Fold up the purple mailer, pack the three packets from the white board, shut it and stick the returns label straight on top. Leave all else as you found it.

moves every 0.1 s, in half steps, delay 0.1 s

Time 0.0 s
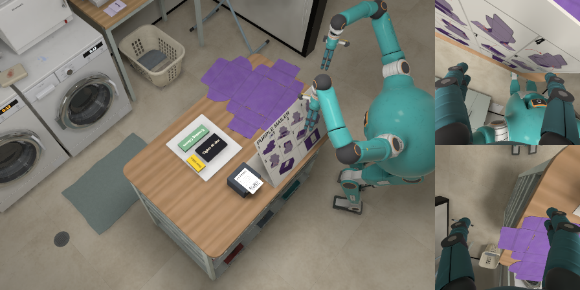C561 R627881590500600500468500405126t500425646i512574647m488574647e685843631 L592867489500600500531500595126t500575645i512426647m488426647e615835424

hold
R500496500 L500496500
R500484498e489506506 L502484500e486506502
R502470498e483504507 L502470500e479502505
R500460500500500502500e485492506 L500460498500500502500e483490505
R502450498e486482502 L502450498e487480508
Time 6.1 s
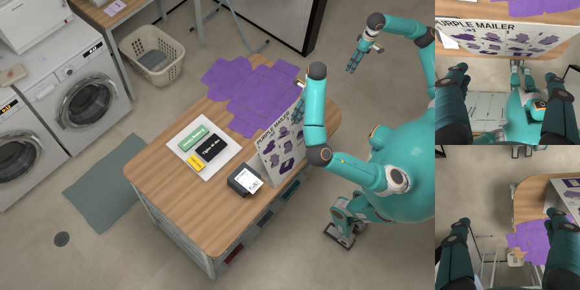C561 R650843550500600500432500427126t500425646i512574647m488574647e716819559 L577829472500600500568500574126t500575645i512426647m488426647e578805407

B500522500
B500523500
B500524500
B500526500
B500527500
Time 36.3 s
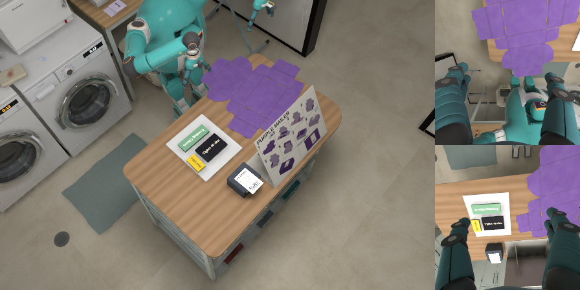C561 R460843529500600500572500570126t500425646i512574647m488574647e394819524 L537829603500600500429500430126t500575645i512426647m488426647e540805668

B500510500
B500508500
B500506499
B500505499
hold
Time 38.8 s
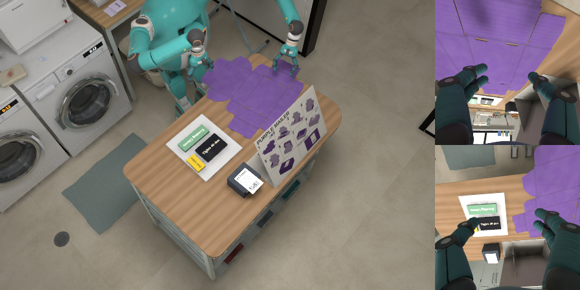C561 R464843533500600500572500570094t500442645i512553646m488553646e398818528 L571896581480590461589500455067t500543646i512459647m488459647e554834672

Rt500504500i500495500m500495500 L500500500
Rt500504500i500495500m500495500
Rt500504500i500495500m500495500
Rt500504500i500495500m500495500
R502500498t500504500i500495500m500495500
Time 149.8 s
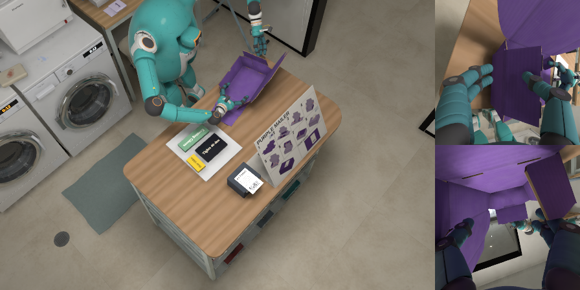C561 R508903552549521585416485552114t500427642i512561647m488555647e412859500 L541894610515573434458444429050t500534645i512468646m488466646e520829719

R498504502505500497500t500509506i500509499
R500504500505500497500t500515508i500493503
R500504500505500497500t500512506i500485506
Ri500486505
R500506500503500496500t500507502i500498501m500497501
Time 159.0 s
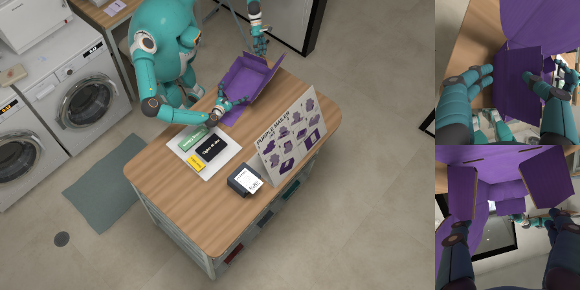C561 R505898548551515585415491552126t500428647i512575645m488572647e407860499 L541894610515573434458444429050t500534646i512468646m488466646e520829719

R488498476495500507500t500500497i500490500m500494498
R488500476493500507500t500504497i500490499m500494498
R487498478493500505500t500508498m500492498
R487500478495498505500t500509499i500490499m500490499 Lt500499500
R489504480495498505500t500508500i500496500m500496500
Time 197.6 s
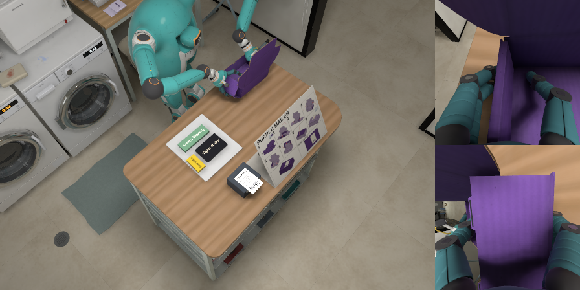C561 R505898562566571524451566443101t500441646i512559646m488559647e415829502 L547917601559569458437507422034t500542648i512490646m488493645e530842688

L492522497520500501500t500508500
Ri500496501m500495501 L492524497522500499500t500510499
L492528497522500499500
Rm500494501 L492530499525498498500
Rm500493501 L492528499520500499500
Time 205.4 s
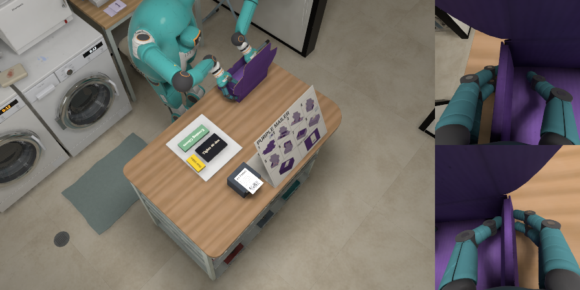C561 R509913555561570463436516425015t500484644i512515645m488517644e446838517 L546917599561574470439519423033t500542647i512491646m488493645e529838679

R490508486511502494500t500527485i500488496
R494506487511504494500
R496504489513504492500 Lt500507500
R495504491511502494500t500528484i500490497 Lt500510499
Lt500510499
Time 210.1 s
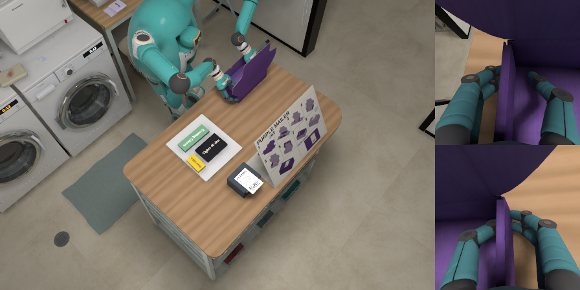C561 R508915552559573466436517425004t500490643i512510644m488512644e443838514 L546917599561574470438519424032t500543647i512493645m488496644e530838679

Lt500503501
R502504500494502501500t500515492i500491496m500487494 Lt500504501
R504508501482502501500t500512494i500493497m500489496
R504512501473504502500t500510496i500495498m500491497e545508539
R504516501469504501500t500508497i500496499m500493498 Lt500505501
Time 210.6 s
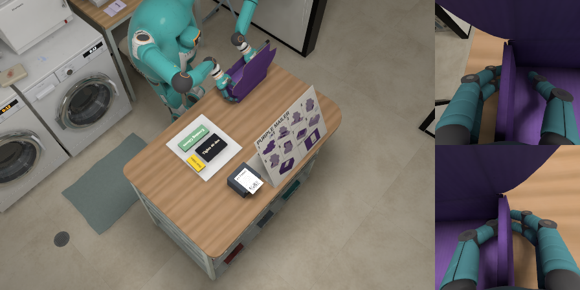C561 R508915552558570459435509424004t500490643i512511645m488512644e446838516 L546917599561574470439520424033t500544647i512493645m488496644e530838679

R504516499478502501500t500506498 Lt500506500
Rt500505498i500496498 Lt500508500
R505514497496502499500t500506497m500496499 Lt500509499
Rt500508497i500494498m500495499 Lt500510499
Rt500507498m500496500
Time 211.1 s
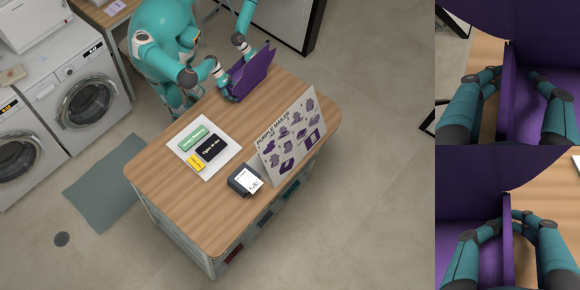C561 R508916552557566451434500424005t500490643i512512645m488512644e452839522 L546917599561574470439519423034t500545647i512493645m488496644e529838679

Ri500495499 Lt500508500
R505518497t500506498m500495499 Lt500505500
R505524497 Lt500503501
R503526496 Lt500501501
R503526496 Lt500499501
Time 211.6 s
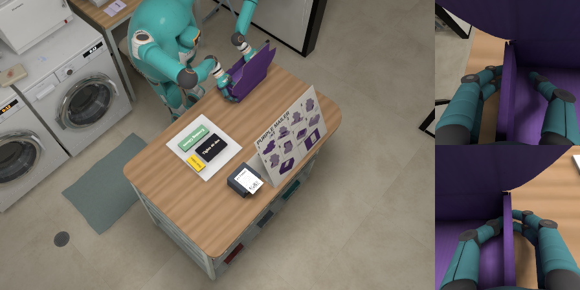C561 R508916552557566451435500424005t500490643i512513646m488512645e452839522 L546917599561573470439520423034t500545646i512493645m488496644e529838679

Lt500499501
hold
Rt500505498m500495499 Lt500499501
Rt500503499i500497499m500498499 L503522509t500500501
Rt500499500i500501500m500500499 L503516509t500501501
Rt500498500i500502500m500501500 L503510507t500502501
R503522496492502497500t500497500i500503500m500503500 L503504507t500504501
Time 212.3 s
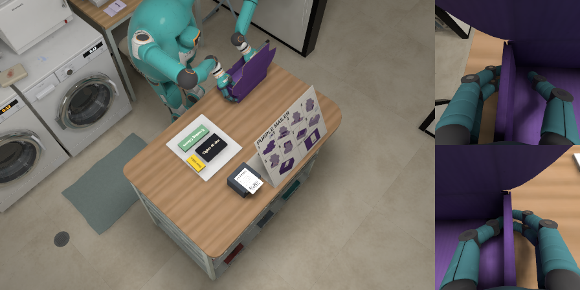C561 R508916553557567451435500424006t500490643i512513646m488513645e452839522 L546917599561574470439520423033t500544647i512493645m488495644e530838679

Rt500496500i500504500m500504500 L503496507t500505500e499484494
Rt500489501i500509501m500510501 L505488507t500507500e498478500
R503514496t500481502i500517501m500518501 L507476505498504502500t500507500
R503502496493502495500t500474501i500524500m500524501 L507470505487506506500t500504500
R500488498t500471501i500528500m500528501 L505462507480506513500t500502501
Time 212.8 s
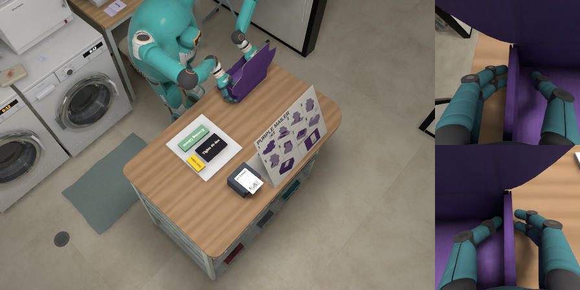C561 R508916553556567452435500424026t500479644i512522646m488522646e452839521 L546914601560575471438521424040t500551648i512493645m488496644e529835681

R500476498497500495500t500475500i500524500m500523500 L503450507479504521500t500502501
R496458499505500505500m500515500 L487436518488504528500
R492440499515502519500 L466430537502504537500t500503500
R478430509526500526500e453428477 L464432549509516536500t500504500e463432567
R456434524534498528500e443432473 L482442554508532530500t500504500
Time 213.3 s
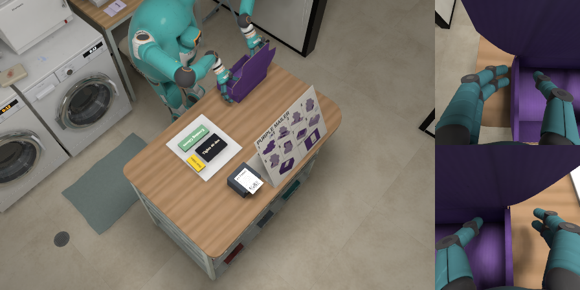C561 R507906552553571454435500424087t500447645i512552647m488552647e448831519 L543898606542582460433497425043t500555649i512493645m488496644e525823698

R438442521535498526500t500499500 L498448554504542525500
R424458496531500525500 L509454550503546521500t500504500
R415468475529498525500 L515454547502548516500t500504500e484520548
R407474461528498527500 L515456549501552518500e491524535
R407478457526498526500 L513458547499550518500t500504500e497520518
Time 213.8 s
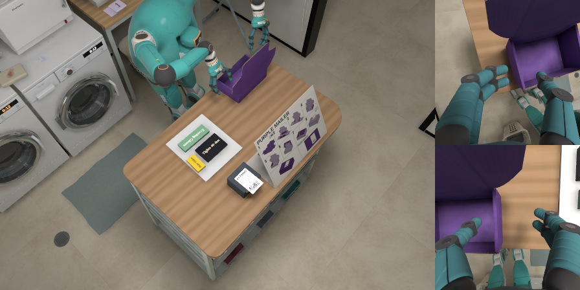C561 R490890554536591480435509424089t500446645i512553647m488552647e426817509 L542882620507589455412484454050t500561649i512493645m488496643e517819717

R441486473518498517500 L508472528498532512500t500504499e499508506
L502496510501512504500t500505499
Lt500505499
hold
Lt500504499
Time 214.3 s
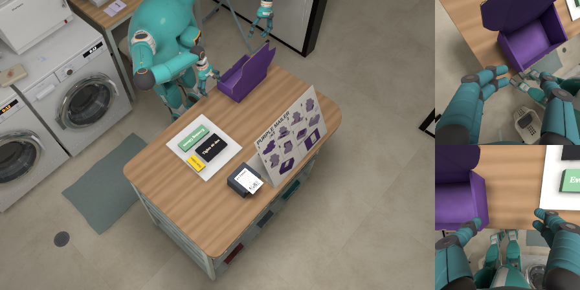C561 R477887549525596492436511424089t500446645i512553647m488552647e409816504 L543876626489589455406476477056t500567648i512493645m488496643e517820719

Lt500504499
R498504498 L500504500t500504499
R498504498 L500506498t500504499
Lt500504499
L500504500t500505498
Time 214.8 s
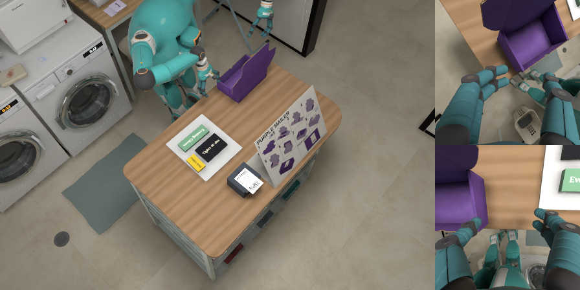C561 R476887549525596492435511424089t500446645i512553647m488552647e408816504 L543876626489589455406476477062t500573646i512493645m488496643e517821719

Lt500505498
Lt500504498
R502502500 L500502502 B500500499
R506502503500498500500 L501502508 B500500497
R509502507 L500502514500498502500 B500500493
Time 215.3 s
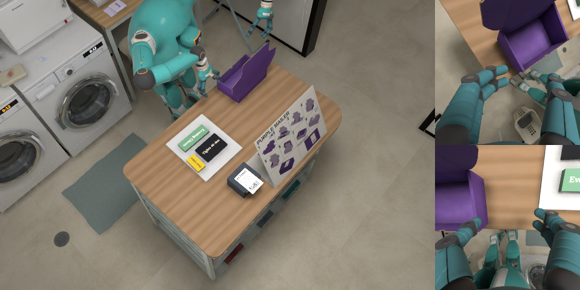C561 R476887549525596492435511424089t500446645i512553647m488552647e408816504 L543876626489589455406476477068t500580644i512493645m488496643e517821719

R513502510500496500500 L501500520500496502500 B500500489
R516502513500494500500 L500500524500494500500 B500500485
R520500515500492500500 L500502528500492500500 B500500483
R522500517500492500500 L501502533500492500500 B500500481
R524500518500492500500 L502502537500492500500 B500500480
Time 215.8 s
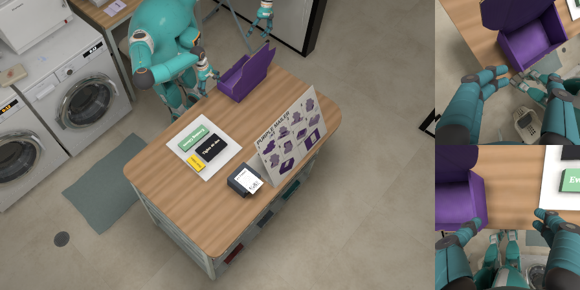C561 R476887549525596492436511424089t500446645i512553647m488552647e407816505 L543876626488589455406476477069t500580644i512493645m488496643e518821720

R524502518500492500500 L502502539500492500500 B500500479
R524502518500492500500 L500502536502492500500 B500500479
R524500518500492500500 L501500535502492500500 B500500480
R522500516500492500500 L501500533500492500500 B500500481
R518502513500494500500 L499500530500494500500 B500500483
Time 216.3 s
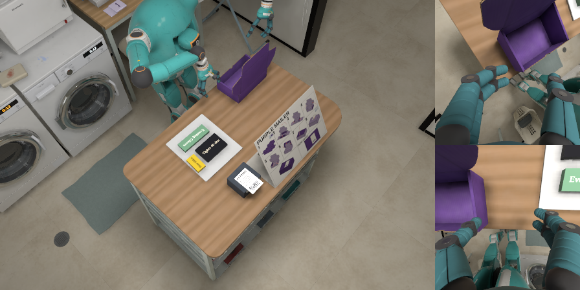C561 R476887549525596492435510424089t500446645i512553647m488552647e405817507 L543876626489589455406476477069t500580644i512493645m488496643e520821720

R514502512500494500500 L500500524500496500500 B500500486
R513500510 L501500518500496500500 B500500490
R509500505500498500500 L500502512 B500500493
hold
hold
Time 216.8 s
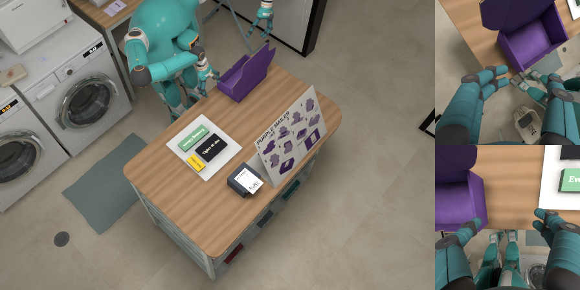C561 R476887548525596492435510425089t500446645i512553647m488552647e404817509 L543876626488589455406476477069t500580644i512493645m488496643e520821721

R500504462506526503500t500498500i500502500m500502500 L500500500
R500508423512550504500t500490500i500510500m500510500
R498512409514560504500t500489501i500514500m500515500
R500512409514560504500t500490501
R500512411513560506500t500492500
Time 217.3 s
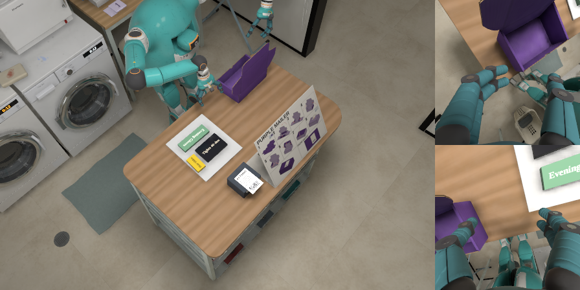C561 R476889533519598492412513454109t500437646i512563647m488563647e399819507 L543876626488589455406476477069t500580644i512493645m488496643e520821721

R500510411513560506500
R500510411512558504500e490506497
R500510411512558504500t500499500
R502510411514560504500
R502512411513560506500
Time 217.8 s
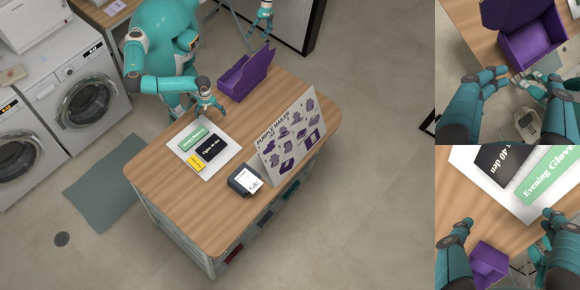C561 R475892508511599498401511510119t500431646i512567647m488567647e395823506 L543876626488589455406476477069t500580644i512493645m488496643e520821721

R500512411511558506500
R500510411512558504500
R500510411512558504500
R501510417511554506500
R499508451506534503500
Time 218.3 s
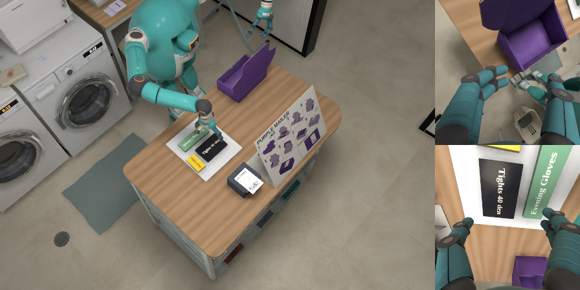C561 R475895483508600506422502562119t500431646i512567647m488567647e400828505 L543876626488589455406476477069t500580644i512493645m488496643e520821721

R500502484500512500500
hold
hold
hold
hold
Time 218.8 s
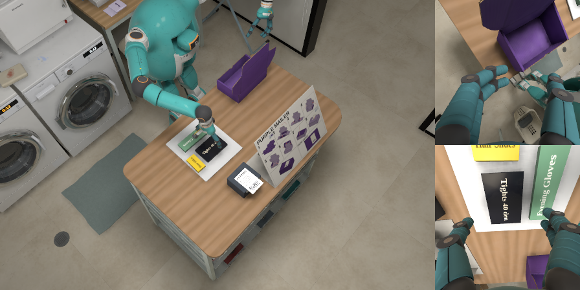C561 R474895479508599507429500570119t500431646i512567647m488567647e403830505 L543876626488589455406476477069t500580644i512493645m488496643e520821721

hold
R500498500
hold
hold
hold
R504530499t500502500
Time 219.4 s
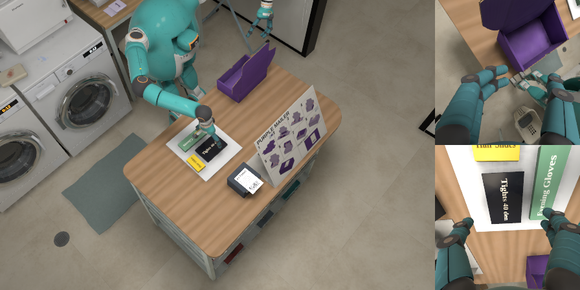C561 R475895479508599507429500570119t500431646i512567647m488567647e403830505 L543876626488589455406476477069t500580644i512493645m488496643e520821721

R506560499t500505501i500497501m500497501
R507570497t500503500i500498500m500498500
R507558497500498500500t500502500
R504546501t500505501i500496501m500496501
R500536500t500499500i500501500m500501500
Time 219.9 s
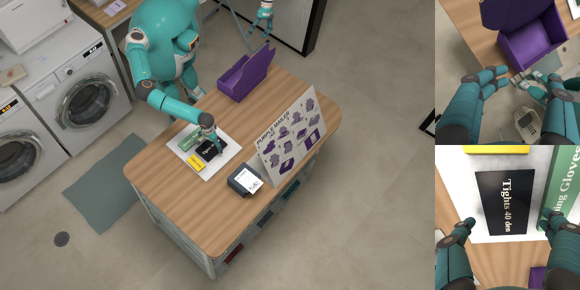C561 R476910478507599508428500569113t500435646i512564647m488565647e406837505 L543876626488589455406476477069t500580644i512493645m488496643e520821720

R498532500t500503501i500497501m500497501e506510501
R500528500t500499499i500500499m500500499
R502516500t500502500i500499500m500499500
Rt500506500i500496500m500496500
Rt500501500i500501500m500501500
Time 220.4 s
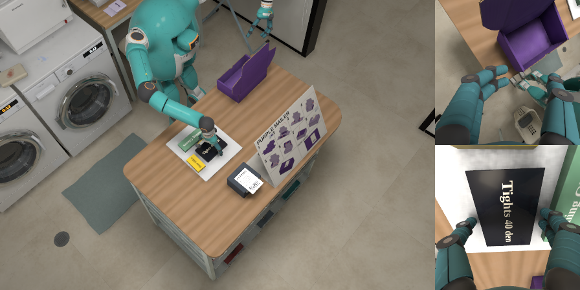C561 R476917478507599507428500569109t500437646i512563647m488563647e407840505 L543876626488589455406476477069t500580644i512493645m488496643e520821720

Rt500504500i500497500m500497500
Rt500495499i500502499m500502499
Rt500496499i500502499
Rt500505499i500495499m500495499
Rt500512500i500489500m500489500
Rt500512500i500489500m500489500
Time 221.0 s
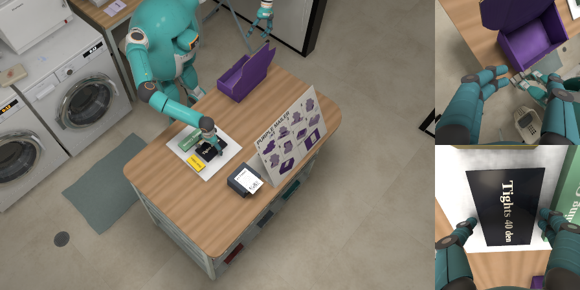C561 R476916478507599507428500570103t500440646i512560647m488560647e407840505 L543876626488589455406476477069t500580644i512493645m488496643e520821720

Rt500508500i500488500m500488500
Rt500498500i500498500m500499500
Rt500505501i500494501m500495501
Rt500514501i500490501m500491501
Rt500516501i500489501m500490501
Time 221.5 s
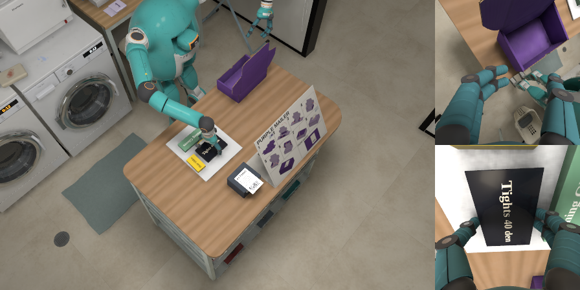C561 R476916478507599507428500570092t500444646i512553647m488553647e407840505 L543876626488589455406476477069t500580644i512493645m488496643e520821721

Rt500519500i500485500m500486500
hold
Rt500518499m500486500
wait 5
R500486500
R500462500
R500434500
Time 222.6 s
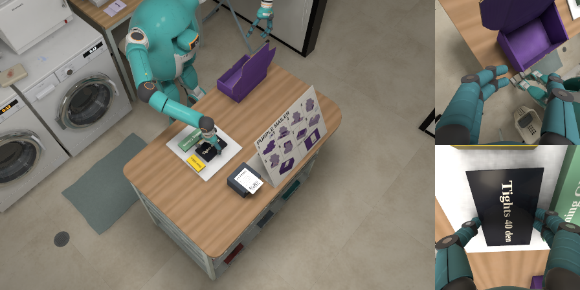C561 R476916478507599507428500569089t500446646i512552647m488552647e407839505 L543877626488589455406476477069t500580644i512493645m488496643e520821720

R500412502
R501412522
R501426557
R500450589
R499474609500498500500
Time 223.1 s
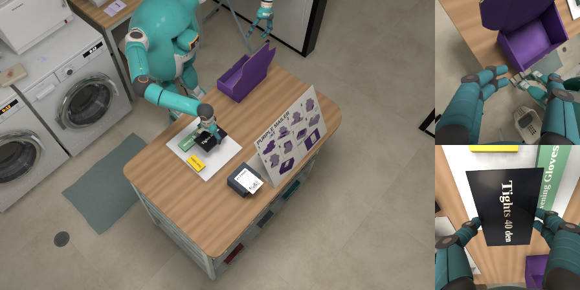C561 R476895484507599507428500569089t500446646i512552647m488552647e403829505 L543876626488589455406476477069t500580644i512493645m488496643e520821721

R500490619e485472504
R500492621500498500500e497474506
R501492624502496500500e507478507
R501494624502496500500
R502492622
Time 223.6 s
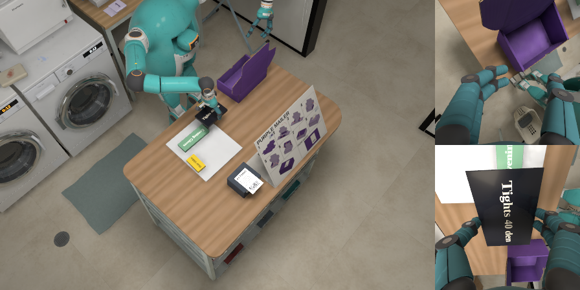C561 R477891517507599507426501568089t500446646i512552647m488552647e400821507 L543877626488589455406476477069t500580644i512493645m488496643e520821720

R504492620500498500500
R515496614
R530500606502498500500
R546504596502498500500e579490537
R560506586500498500500
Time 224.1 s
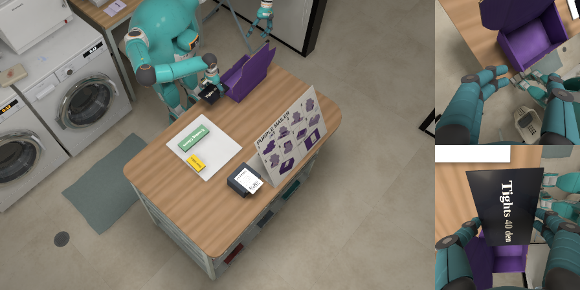C561 R481889549507599507425501566089t500446646i512552647m488552647e412817511 L543876626488589455406476477069t500580644i512493645m488496643e520821720

R567508575
R570512569
R573512566
R575510566500498498500
R574510568
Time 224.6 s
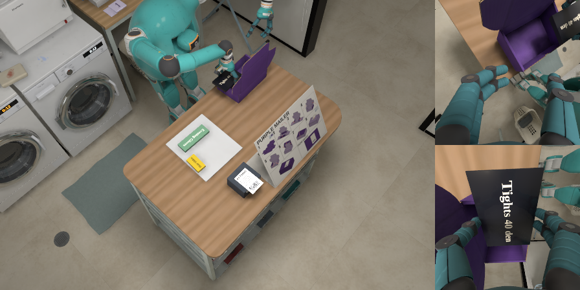C561 R500892570506600508425500566089t500446646i512552647m488552647e436819525 L543876626488589455406476477069t500580644i512493645m488496643e520821720

R574512568
R557510551
R525504524
hold
R498498498
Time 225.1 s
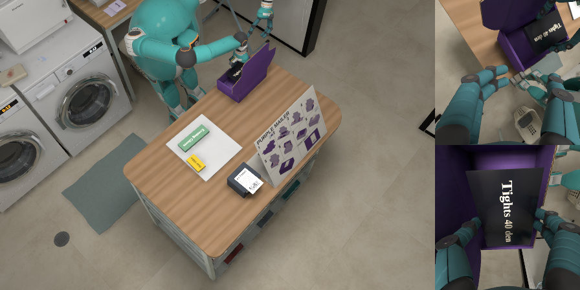C561 R516894584506599508424500565089t500446646i512552647m488552647e451824540 L543877626488589455406476477069t500580644i512493645m488496643e520821720

hold
R504514499
R509540497
R509560495
R505568497
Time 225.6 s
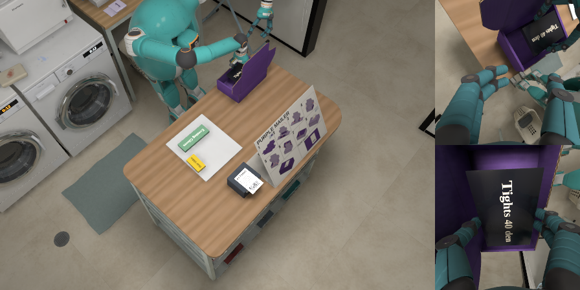C561 R517898584507599508424500565089t500446646i512552647m488552647e451826540 L543876626488589455406476477069t500580644i512493645m488496643e520821721

R500564500
R498560500
R500548500
R500534500
R500520500
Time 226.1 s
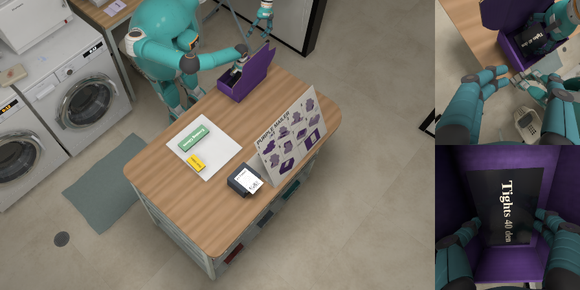C561 R517915583507599508424500565089t500446646i512552647m488552647e453835540 L543876626488589455406476477069t500580644i512493645m488496643e520821721

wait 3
R500502500t500513500i500489500m500490500
Rt500504500i500496500m500497500
Rt500499500i500501500m500501500
Rt500498500i500502500m500502500
Rt500497500i500503500m500503500
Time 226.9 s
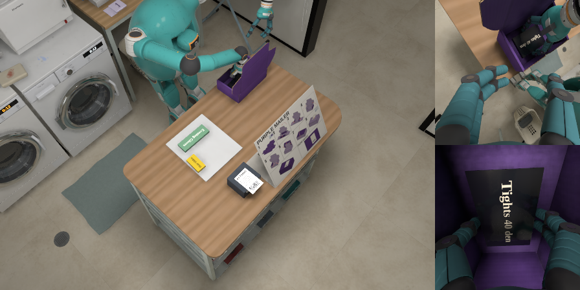C561 R517918583507599508424500565092t500444646i512553647m488553647e454837541 L543876626488589455406476477069t500580644i512493645m488496643e520821721

Rt500497500i500504500m500504500
Rt500495500i500506500m500506500
Ri500504500m500504500
Rt500498500
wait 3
R500498500
R500484500
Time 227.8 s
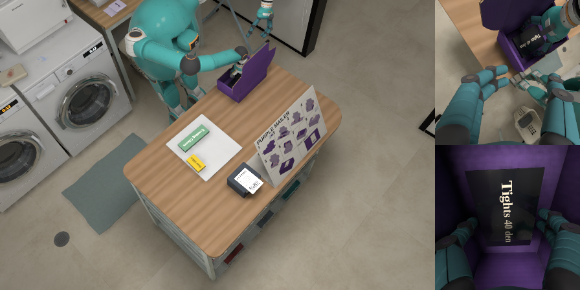C561 R517918583507599508424500565102t500439646i512559647m488559647e454837541 L543876626488589455406476477069t500580644i512493645m488496643e520821721

R500468500
R498448500e494462501
R498432502
R497420504
R490424498500500502500
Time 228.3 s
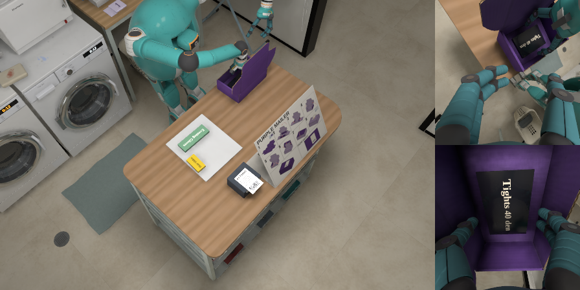C561 R517906584507599508424500565103t500439646i512559647m488559647e452829541 L543876626488589455406476477069t500580644i512493645m488496643e520821721

R462444470495500503500
R431470439491502505500
R417482424489502504500
R417484422489502504500
R417482424489502506500
